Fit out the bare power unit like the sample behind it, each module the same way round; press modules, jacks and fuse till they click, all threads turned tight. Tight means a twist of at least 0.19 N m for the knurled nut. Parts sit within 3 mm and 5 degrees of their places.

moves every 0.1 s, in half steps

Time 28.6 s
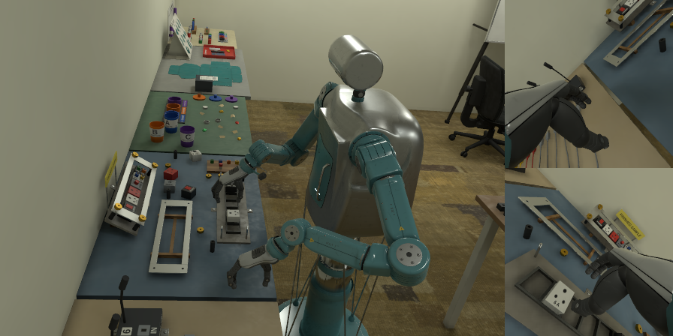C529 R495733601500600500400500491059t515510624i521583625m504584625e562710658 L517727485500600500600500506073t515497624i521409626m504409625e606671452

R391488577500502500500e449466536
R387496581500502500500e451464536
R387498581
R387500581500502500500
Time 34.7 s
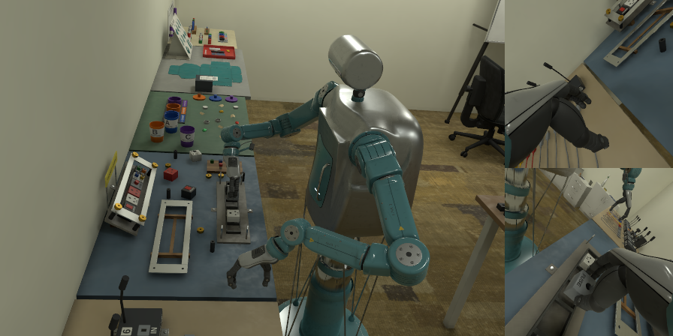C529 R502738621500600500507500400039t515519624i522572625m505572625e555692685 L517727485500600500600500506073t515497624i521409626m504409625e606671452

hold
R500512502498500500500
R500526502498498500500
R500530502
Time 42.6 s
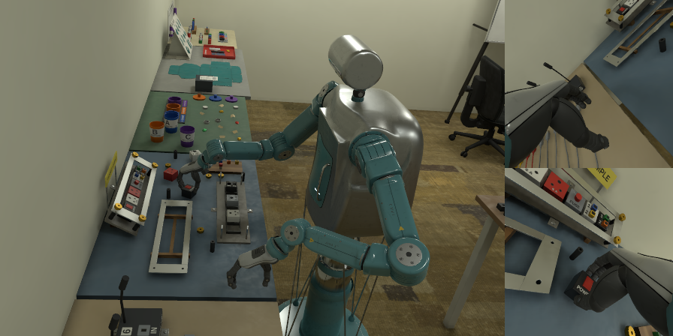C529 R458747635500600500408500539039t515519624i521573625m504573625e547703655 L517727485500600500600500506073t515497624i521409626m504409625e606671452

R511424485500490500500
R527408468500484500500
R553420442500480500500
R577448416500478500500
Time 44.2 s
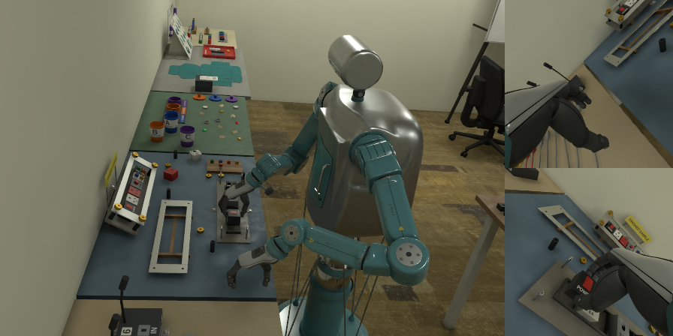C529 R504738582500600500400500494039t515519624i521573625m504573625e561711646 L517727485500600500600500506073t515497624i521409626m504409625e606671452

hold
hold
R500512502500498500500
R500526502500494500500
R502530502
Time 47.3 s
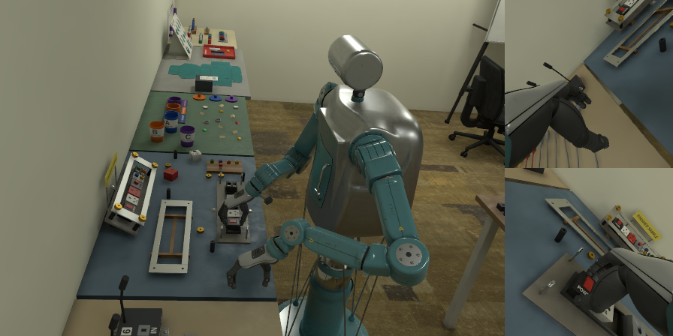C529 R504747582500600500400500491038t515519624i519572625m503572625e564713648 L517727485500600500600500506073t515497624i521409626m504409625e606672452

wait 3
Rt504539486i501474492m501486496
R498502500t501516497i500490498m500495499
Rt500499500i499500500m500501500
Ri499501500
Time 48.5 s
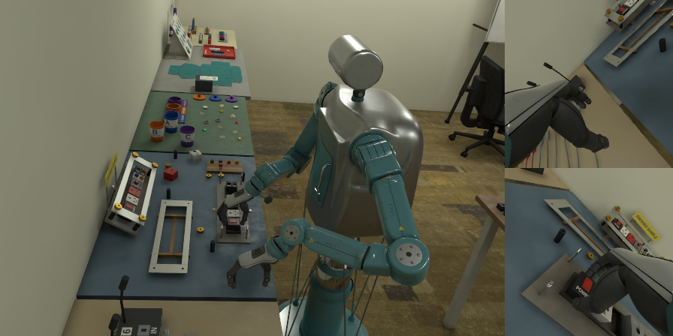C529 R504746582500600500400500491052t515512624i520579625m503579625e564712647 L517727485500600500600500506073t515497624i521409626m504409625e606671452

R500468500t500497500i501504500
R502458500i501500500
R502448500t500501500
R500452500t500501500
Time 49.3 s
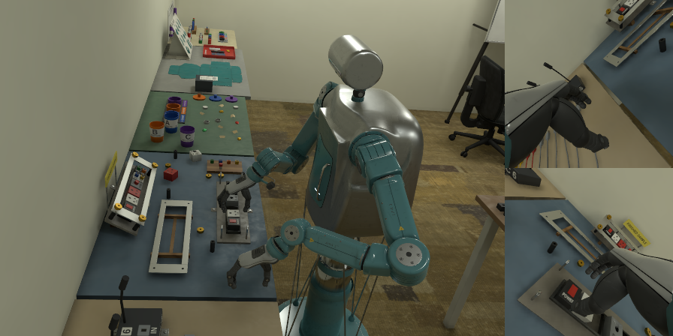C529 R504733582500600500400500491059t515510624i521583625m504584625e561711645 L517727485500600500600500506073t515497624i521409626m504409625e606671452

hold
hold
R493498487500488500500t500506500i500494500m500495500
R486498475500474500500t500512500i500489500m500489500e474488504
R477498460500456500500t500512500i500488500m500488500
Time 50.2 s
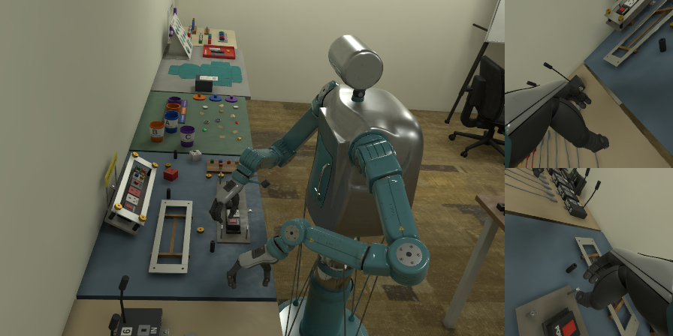C529 R496732566500600501423500436030t515525624i521569625m504571625e547705645 L517727485500600500600500506073t515497624i521409626m504409625e606671452

R465504435498428500500t501513497i500492499m500494499
R467512437498430500500t500500501i500499500m500499500
R471520441498434500500t500507499i500495499m500497500
R478528456498442500500t499493502i500504501m500501501
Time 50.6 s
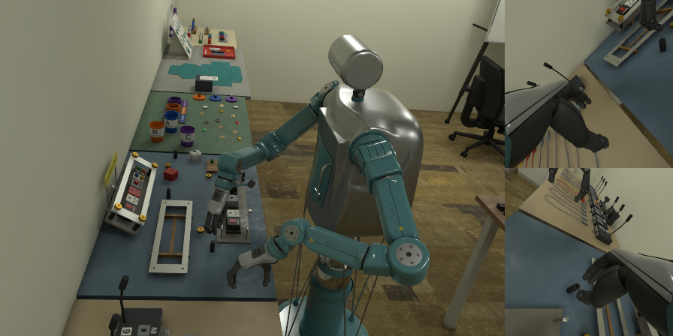C529 R489736554500600500462500407021t516530624i521565624m504567625e536695638 L517727485500600500600500506073t515497624i521409626m504409625e606671452

R484532473498454500500
R493534487500470500500
R498530496500486500500t500498500m500501500
R500518500
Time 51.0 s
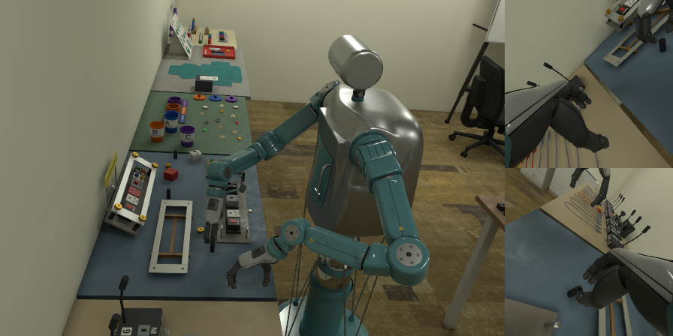C529 R488742551500600500480500402028t515525624i521568625m504568625e533692632 L517727485500600500600500506073t515497624i521409626m504409625e606671452

R500506500500498500500
R500500500
hold
hold
R502512502t500505500i500496500m500495500
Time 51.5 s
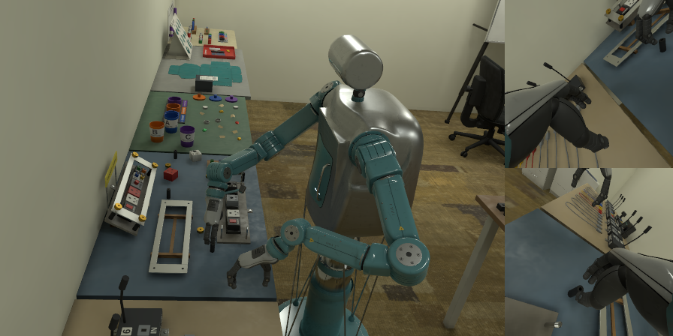C529 R488742551500600500481500402028t515525624i521568625m504568625e533692632 L517727485500600500600500506073t515497624i521409626m504409625e606671452

R504524502500502502500
R502528500t500505500i500495500m500495500
R500524500t500504500i500495500m500495500
R500514500t500504500i500495500m500495500
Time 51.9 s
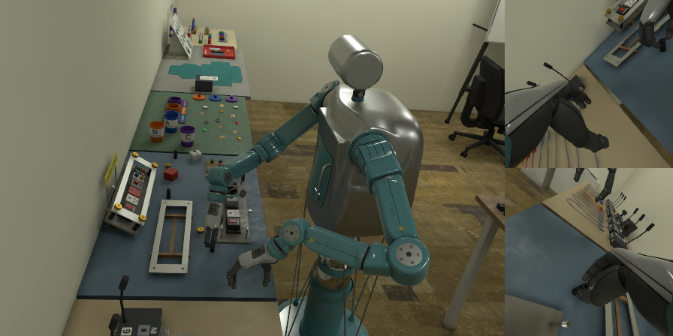C529 R488747552500600500480500402017t515531624i521563625m504563625e534693632 L517727485500600500600500506073t515497624i521409626m504409625e606671452

Rt500504500i500495500m500495500
Rt500504500i500495500m500495500
Rt500504500i500495500m500495500
Rt500501500i500499500m500499500
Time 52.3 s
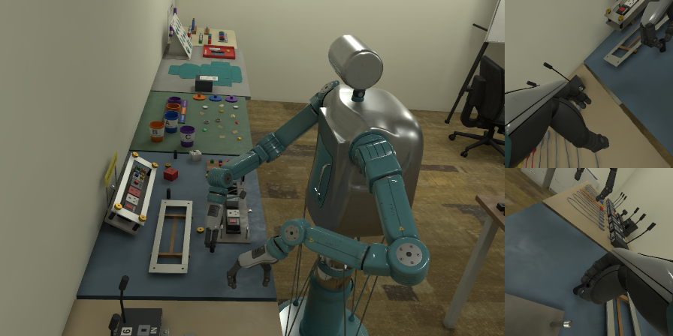C529 R488748552500600500480500402009t515533625i521558626m504557626e534694631 L517727485500600500600500506073t515497624i521409626m504409625e606671452

Rt500505498i500498499m500499499
Rt501510497i500496498
Rt501511496i499494497m500497498
hold
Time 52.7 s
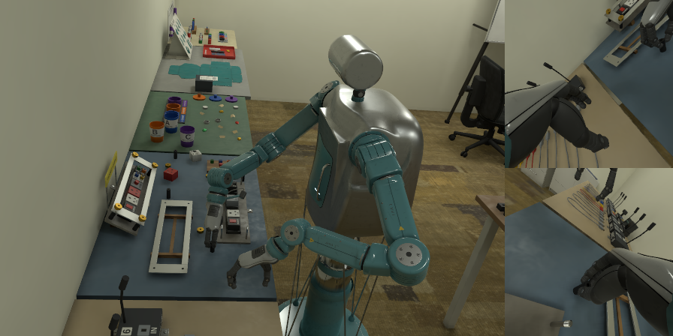C529 R488748552499600500480500402008t516535624i521558625m504558625e534694632 L517727485500600500600500506073t515497624i521409626m504409625e606671452

Ri499493498m500495498
hold
hold
R500484500
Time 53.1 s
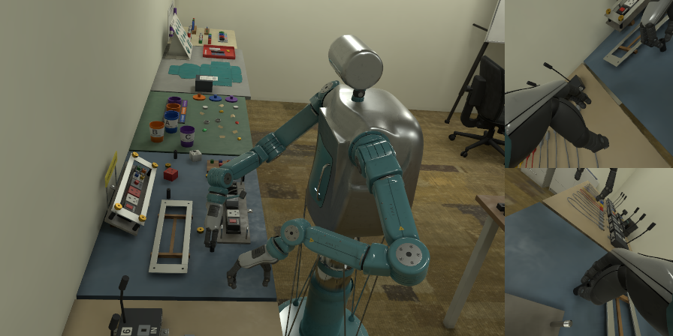C529 R488748552500600500480500402007t516535624i521557625m504557625e534694632 L517727485500600500600500506073t515497624i521409626m504409625e606671452

R500464500
R502438504
R505422512
R513418533
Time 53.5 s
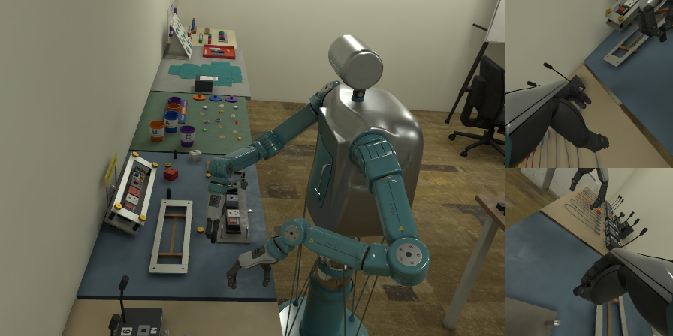C529 R488736553499600500480500402007t516535624i521557625m504557625e532692635 L517727485500600500600500506073t515497624i521409626m504409625e606671452

R520430552
R527462564500498498500
R525492562
R516514544
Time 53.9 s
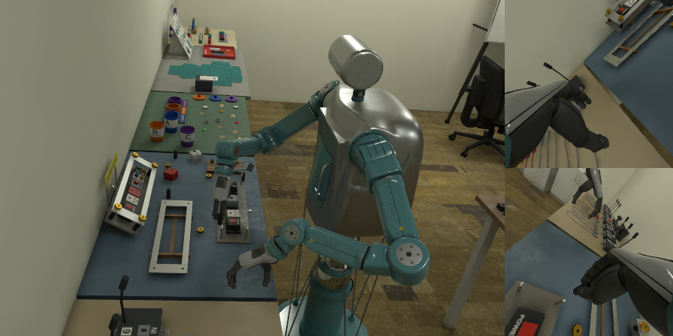C529 R493727565499600500481500402007t516535624i521557625m504557625e533693648 L517727485500600500600500506073t515497624i521409626m504409625e606671452

R510520521t499510498
R503514506
hold
hold
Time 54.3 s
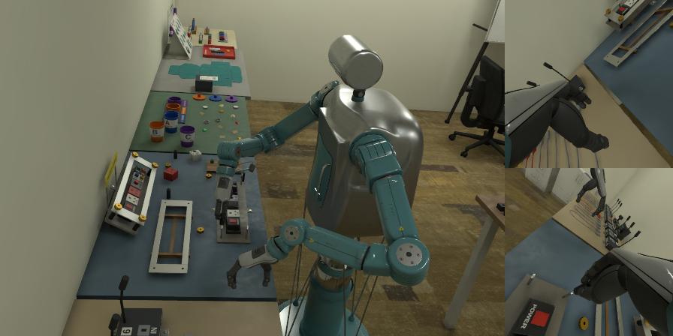C529 R495730567500600500481500402007t515535625i521557625m504557625e535694650 L517727485500600500600500506073t515497624i521409626m504409625e606671452

hold
R500502500502500498500
R502504500
R502506500500500498500
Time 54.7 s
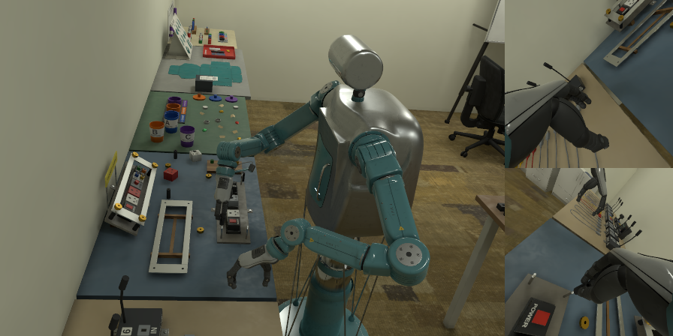C529 R495730568501600501481501402007t515535625i521557625m504557625e535694650 L517727485500600500600500506073t515497624i521409626m504409625e606671452

R502506500
R500506500
R500508500
R500510500
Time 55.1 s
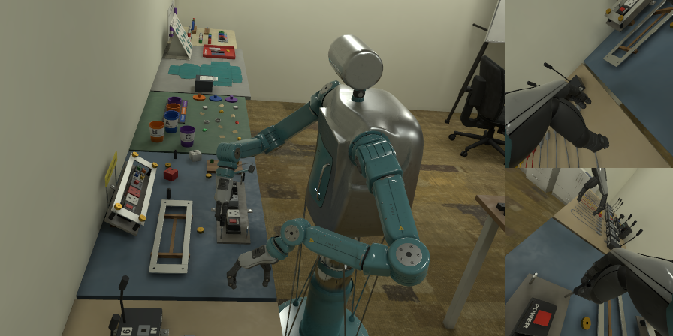C529 R495732568501600501481501402007t515535625i521557625m504557625e535694650 L517727485500600500600500506073t515497624i521409626m504409625e606671452

R500508500
R500506500
R500502500
hold
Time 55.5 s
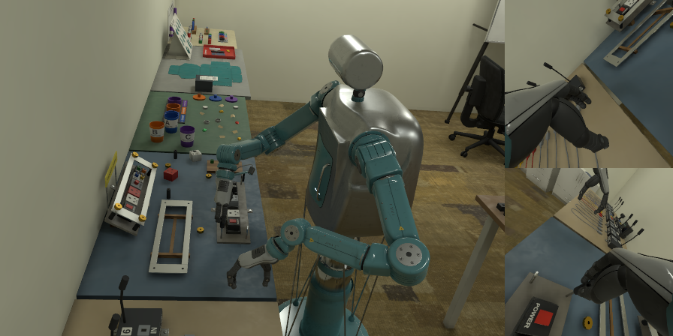C529 R495733568501600501481501402007t515535625i521557625m504557625e536695650 L517727485500600500600500506073t515497624i521409626m504409625e606671452

hold
R500518500
R500538500
R500550500
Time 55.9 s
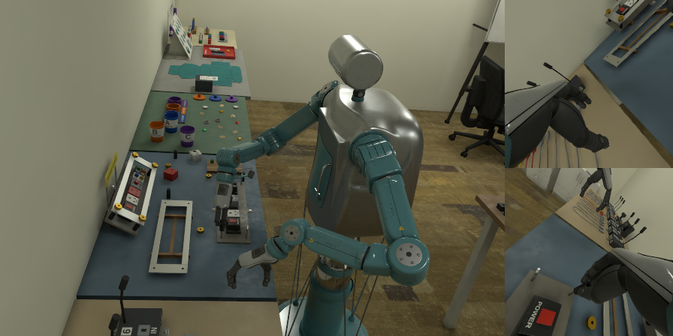C529 R495738568501600501481501402007t515535625i521557625m504557625e537696650 L517727485500600500600500506073t515497624i521409626m504409625e606671452

R500550500
R500542500
R502530500
R500516500
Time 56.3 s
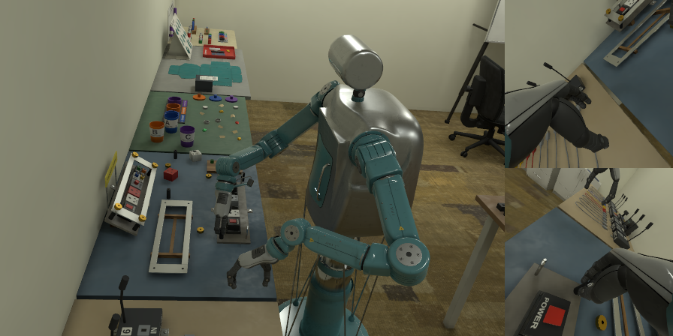C529 R495746568501600501481501402007t515535625i521557625m504557625e539698649 L517727485500600500600500506073t515497624i521409626m504409625e606671452

R500506500
hold
hold
Rt500505498i500497499m500498499
R500500500t501500500i500500501m500499500
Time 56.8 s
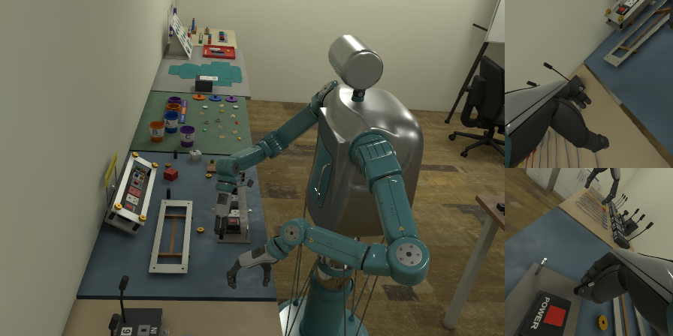C529 R495746568501600500481501402008t515534625i521557625m504557625e539698649 L517727485500600500600500506073t515497624i521409626m504409625e606671452

R500498500t500499500i500501500m500501500
R500496500t500499500i500502500m500502500
R498486502t500498500i500502499m500503500
R498474500t500497500i500503500m500503500
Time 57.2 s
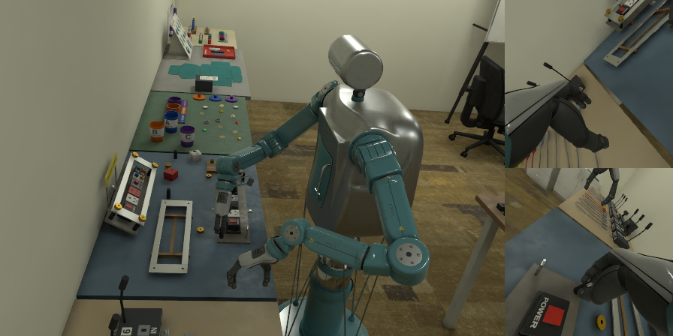C529 R495744568501600501481501402012t515532625i521559625m504559625e539698649 L517727485500600500600500506073t515497624i521409626m504409625e606671452

R500458500t500493500i500508500m500509500
R500448500t500493500i500509500
R500450500
R500460500i500503500
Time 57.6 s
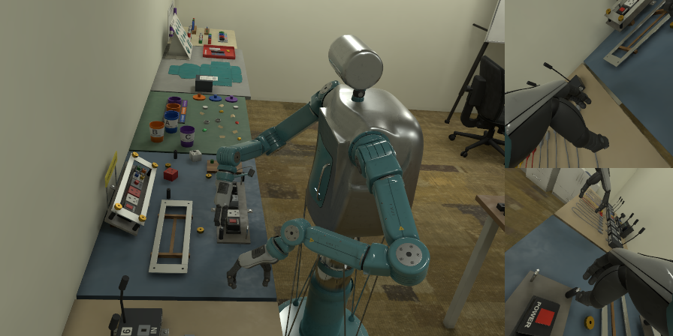C529 R495734568501600501481501402028t515525625i521568625m504568625e536695650 L517727485500600500600500506073t515497624i521409626m504409625e606671452

R500478500
hold
hold
hold
B501497500
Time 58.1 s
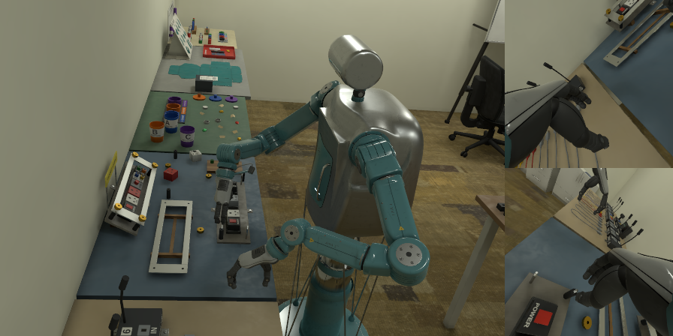C529 R495732568501600501481501402028t515525625i521568625m504568625e535695650 L517727485500600500600500506073t515497624i521409626m504409625e606671452

B503490500
B506478499
B510467499
B513457499
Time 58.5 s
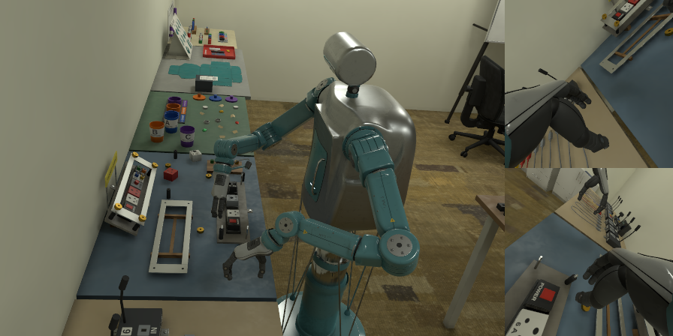C529 R491732579501600501481501402028t515525625i521568625m504568625e532695659 L513727496500600500600500506073t515497624i521409626m504409625e603671460

B516449499
B517443498
B518440498
B518439498
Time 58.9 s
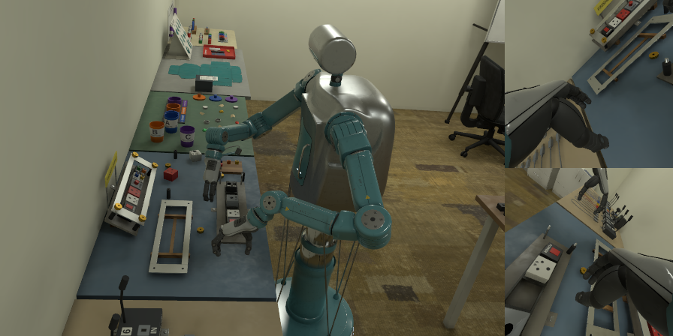C529 R481732604501600501480501402028t515525625i521568625m504568625e524695683 L503727521500600500600500506073t515497624i521409626m504409625e593671484

B518440498
B517443498
B516449499
B513456499
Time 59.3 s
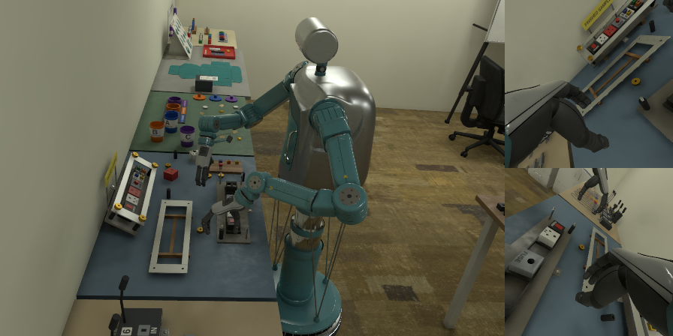C529 R472732629501600500480501402028t515525625i521568625m504568625e515695708 L494727546500600500600500505073t515497624i521409626m504409625e583671509

B510465499
B508475499
B505486500
hold
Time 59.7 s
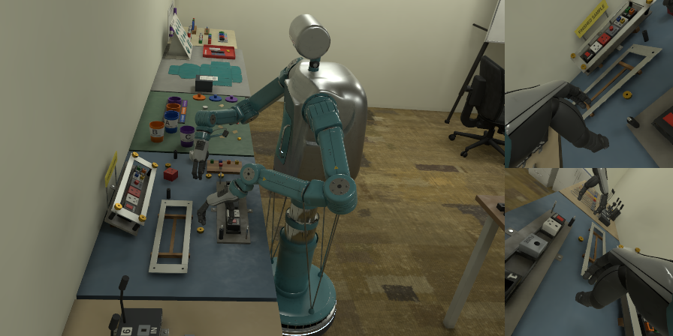C529 R468732638501600500479501402028t515525625i521568625m504568625e511695720 L490727555500600500600500505073t515497624i521409626m504409625e578671520

R502500496
hold
hold
hold
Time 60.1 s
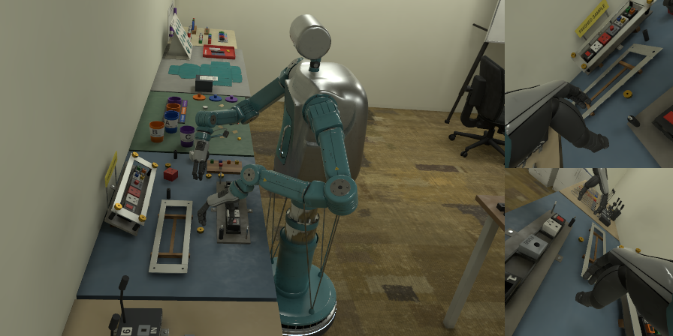C529 R469732638501600501479501402028t515525625i521568625m504568625e511695719 L490727554500600500600500505073t515497624i521409626m504409625e579671520

hold
hold
R519500517500488500500
R542498537500472500500
R570498559500454500500
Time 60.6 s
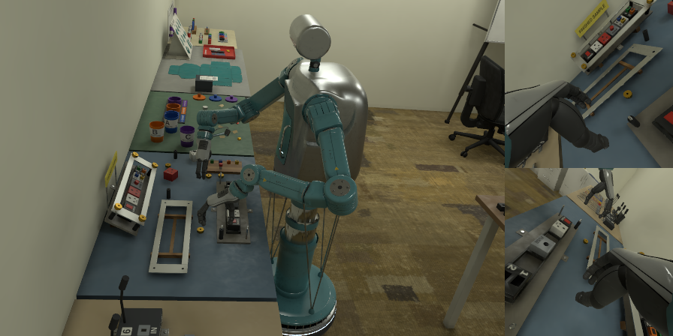C529 R473732641501600501488501401028t515525625i521568625m504568625e512695723 L490727554500600500600500505073t515497624i521409626m504409625e578671520

R589500574500442500500
R600500585500434500500
R606500590500430500500
R606504588500428498500
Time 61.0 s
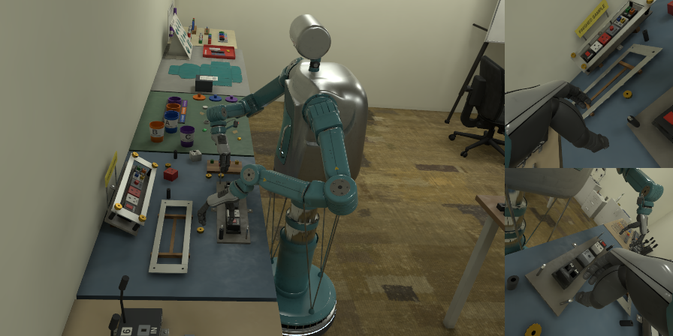C529 R493732658499600501533501406028t515525625i521568625m504568625e518693739 L490727555500600500600500505073t515497624i521409626m504409625e578671520

R600510585500430498500
R583524570500440498500
R564538553500450498500
R536544531500466498500
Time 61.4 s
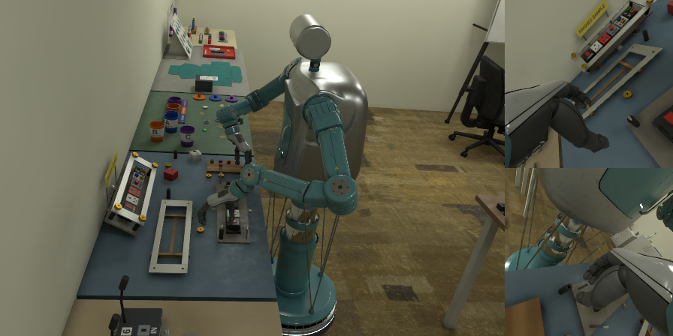C529 R511737672499600500570500428028t515525625i521568625m504568625e524691749 L490727555500600500600500505073t515497624i521409626m504409625e578671520

R513540513500484498500
R502524502500494498500
hold
hold
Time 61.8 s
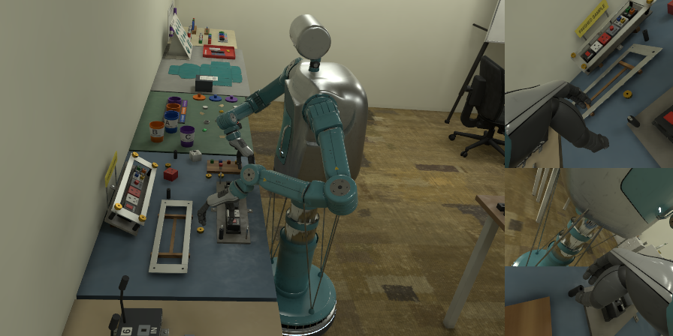C529 R512742674500600500575500434028t515525625i521568625m504568625e525692749 L490727555500600500600500505073t515497624i521409626m504409625e578671520

hold
R500514498t500507500i500495500m500495500
R500526498502500502500
R500528500t500507500i500495500m500495500
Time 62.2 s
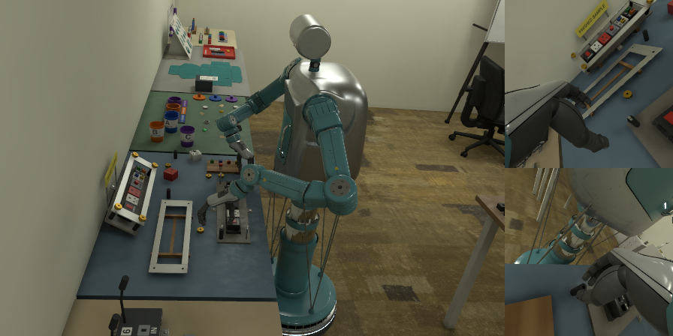C529 R512745673500600501575501434019t515530625i521564625m504564625e525693748 L490727555500600500600500505073t515497624i521409626m504409625e578671520

R500522500t500506500i500495500m500495500
R500514500t500506500i500495500m500495500
Rt500506500i500494500m500495500
Rt500501500i500499500m500494500
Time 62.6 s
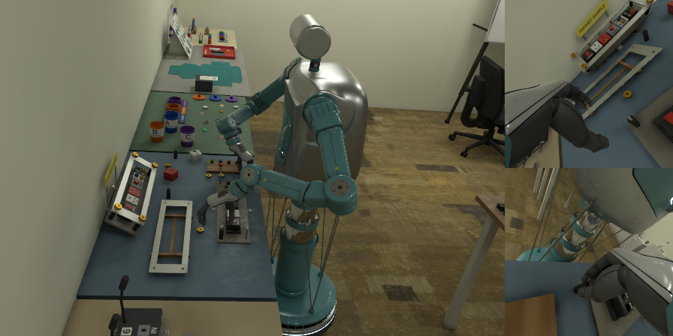C529 R512748673500600501575501434010t515535625i521560626m504559626e525694748 L490727555500600500600500505073t515497624i521409626m504409625e578671520

Rt500503499i500498500m500499500
Rt501508497i500496498m501499499
Rt501512496i500493497m501499498
Rt501510497i500494498
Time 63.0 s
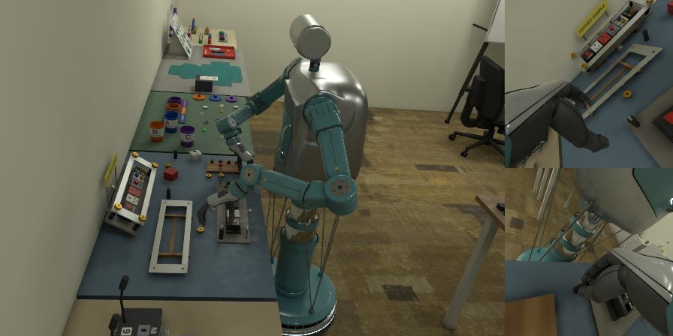C529 R512748674499600501575501434008t515536624i522560625m504559625e526694748 L490727555500600500600500505073t515497624i521409626m504409625e578671520

Rm500497498
hold
Ri499494498
hold
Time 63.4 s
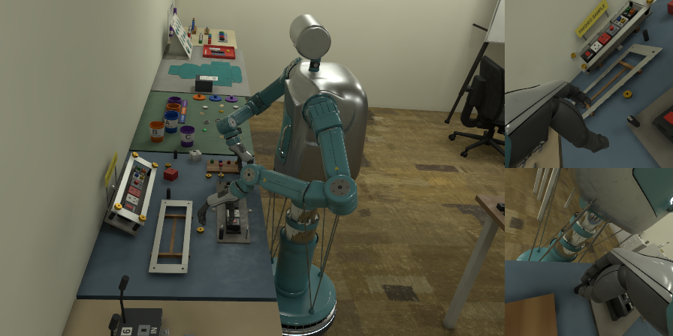C529 R512748674500600501575501434008t514536624i522559626m504559625e526694748 L490727555500600500600500505073t515497624i521409626m504409625e578671520

R500488500
R500468500
R500440496
R499410490
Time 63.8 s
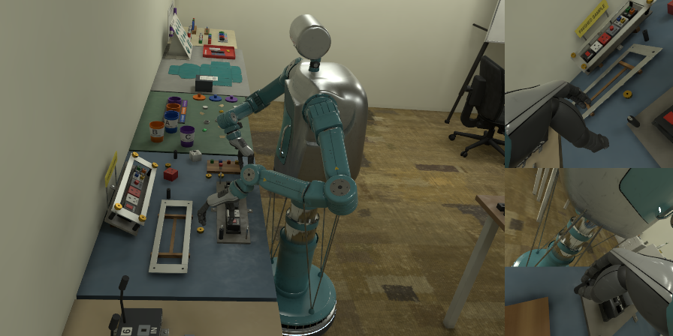C529 R512739673499600500575501434008t514536624i521559625m504559625e524692749 L490727555500600500600500505073t515497624i521409626m504409625e578671520

R496410472
R492436447t503509497m500497499
R492474441t503510497i499493498
R493504457
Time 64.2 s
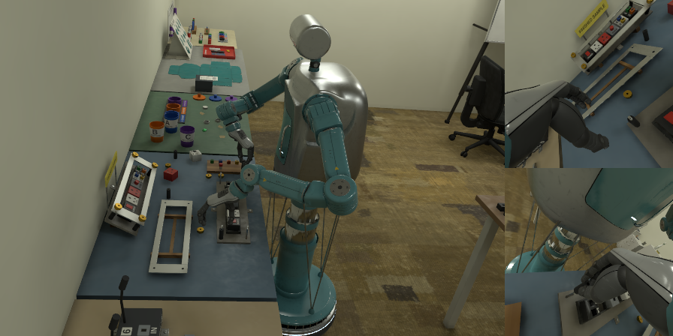C529 R511728663500600501575501434008t515537624i521559626m504558625e517691742 L490727554500600500600500505073t515497624i521409626m504409625e578671520

R498516478t502508498i499494498
R499512492
hold
hold
hold
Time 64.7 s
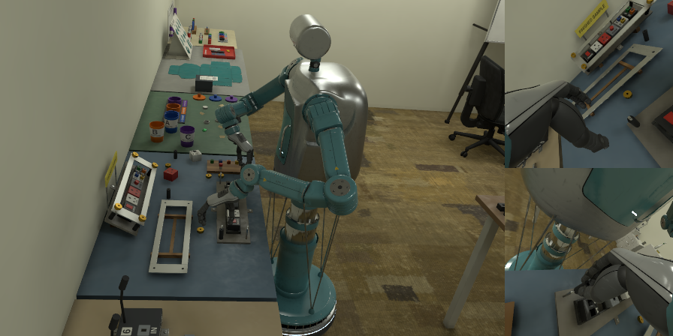C529 R511730661500600501575501434008t515536625i521559625m504558625e516692739 L490727555500600500600500505073t515497624i521409626m504409625e578671520

R502502502500500498500
R502506502502500498500
R500508502502500498500
R500506500
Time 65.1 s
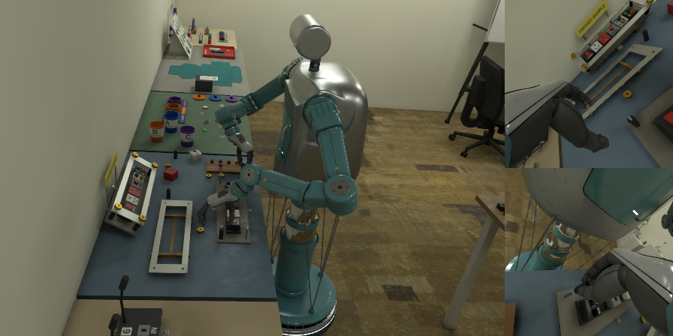C529 R511731662501600502575501434008t515536625i521559625m504558625e516693739 L490727555500600500600500505073t515497624i521409626m504409625e578671520

R500506500
R500508500
R500510500
R500510500
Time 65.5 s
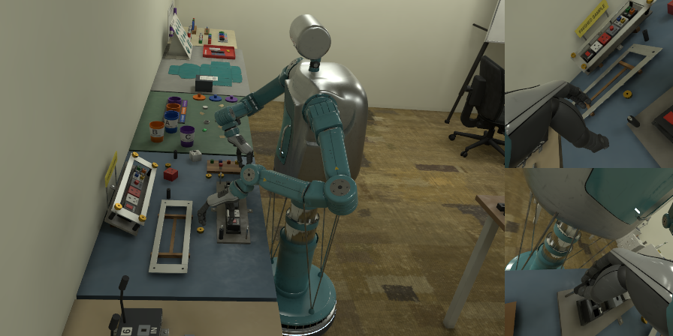C529 R511732662501600502575500434008t515536625i521559625m504558625e517693739 L490727555500600500600500505073t515497624i521409626m504409625e578671520

hold
hold
hold
R500518500
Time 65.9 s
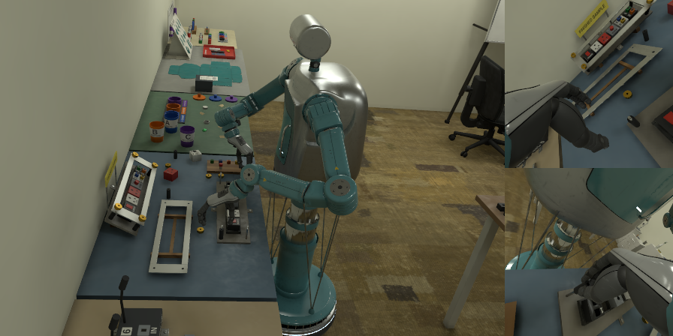C529 R511733662501600502575500434008t515536625i521559625m504558625e517693739 L490727555500600500600500505073t515497624i521409626m504409625e578671520

R500538500
R500550500
R500550500
R500542500
